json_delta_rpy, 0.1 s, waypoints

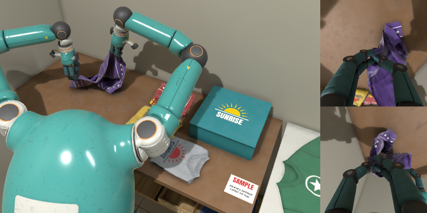R 559 -2 217, 37 27 -89, -89 36 -26, 0, tips 0 -5 147, 12 7 148, -12 5 147. L 486 188 112, 5 -2 -100, 100 -5 5, 0, tips 0 8 145, 12 -3 146, -12 -2 147. Base. Camera -488 -357 897, 73 12 -68, 16 -99 0

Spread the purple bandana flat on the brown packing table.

{"right": {"position": {"x": -5.3, "y": -2.6, "z": 6.0}, "rotation": {"roll": -0.1, "pitch": 1.0, "yaw": 0.1}, "thumb": {"thumb_x": 0.0, "thumb_y": 18.2, "thumb_z": -9.7}, "index": {"index_x": 0.0, "index_y": -16.6, "index_z": -8.2}, "middle": {"middle_x": 0.0, "middle_y": -11.9, "middle_z": -6.2}}, "left": {"position": {"x": 1.1, "y": 5.6, "z": 9.8}, "rotation": {"roll": -0.6, "pitch": -0.6, "yaw": -1.0}, "thumb": {"thumb_x": 0.0, "thumb_y": -14.9, "thumb_z": -7.1}, "index": {"index_x": 0.0, "index_y": 11.0, "index_z": -5.2}, "middle": {"middle_x": 0.0, "middle_y": 12.8, "middle_z": -6.5}}, "base": {"forward": 0.6, "left": -0.2, "turn_left": 0.0}}
